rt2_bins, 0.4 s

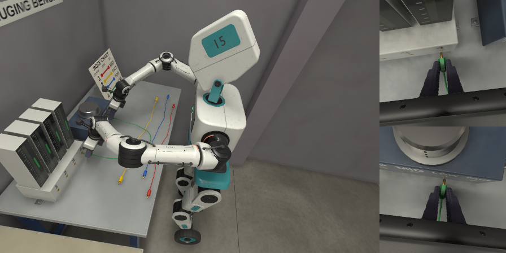R 612 -194 58, 34 -2 -94, -6 -100 0, 16. L 631 97 58, 34 -2 -94, -6 -100 0, 16. Base. Camera 239 716 946, -9 -72 -69, -98 -4 18

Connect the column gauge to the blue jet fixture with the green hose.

0 136 128 128 128 128 128 255 136 128 128 128 128 128 255 128 128 128
